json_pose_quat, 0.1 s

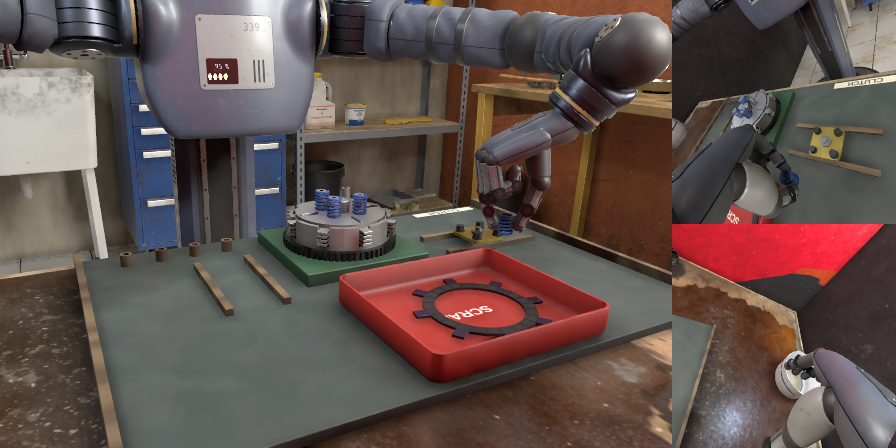R 461 -345 297, 0 0 -100, 92 -39 0, 96, tips 15 -12 123, 21 106 124, 4 106 125, -13 107 122, -28 104 102. L 545 213 65, 0 0 -100, 66 75 0, 6, tips 15 -31 124, 16 -59 125, 7 -45 63, -10 -43 56, -22 -42 51. Camera 1061 -232 268, -87 38 -31, 40 92 2
{"right": {"position": [0.461, -0.345, 0.297], "rotation": [0.000, 0.832, 0.554, 0.000], "gripper": 0.096, "thumb": [0.015, -0.012, 0.123], "index": [0.021, 0.106, 0.124], "middle": [0.004, 0.106, 0.125], "ring": [-0.013, 0.107, 0.122], "little": [-0.028, 0.104, 0.102]}, "left": {"position": [0.545, 0.213, 0.065], "rotation": [0.002, 0.353, 0.936, -0.001], "gripper": 0.006, "thumb": [0.015, -0.031, 0.124], "index": [0.016, -0.059, 0.125], "middle": [0.007, -0.045, 0.063], "ring": [-0.010, -0.043, 0.056], "little": [-0.022, -0.042, 0.051]}}

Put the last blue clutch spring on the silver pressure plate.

{"left": {"position": [0.526, 0.185, 0.090], "gripper": 0.000, "thumb": [0.016, -0.039, 0.122], "index": [0.018, -0.051, 0.123], "little": [-0.021, -0.041, 0.051]}}
